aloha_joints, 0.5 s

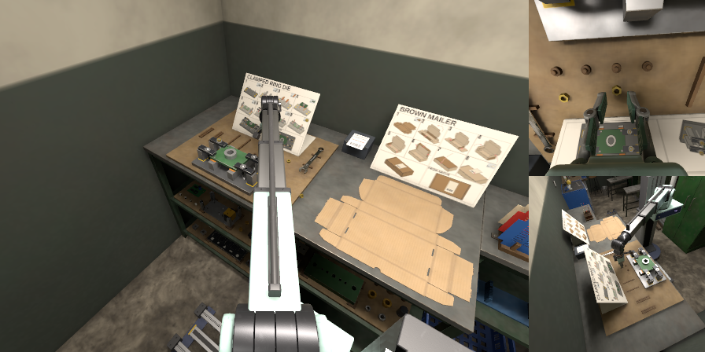R joints 56 90 190 190 0 -90 35, 520 -696 59, 0 0 -100, 100 -3 0, 34. Torso joints 658. Base. Camera 1 102 792, 41 -59 -70, -83 -56 0
[0.977, 1.569, 0.190, 0.190, 0.000, -1.571, 0.619, 0.35, 0.658, 0.000, 0.000, 0.000]

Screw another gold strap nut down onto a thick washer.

[0.977, 1.546, 0.190, 0.190, 0.001, -1.548, 0.624, 0.35, 0.658, 0.000, 0.000, 0.000]
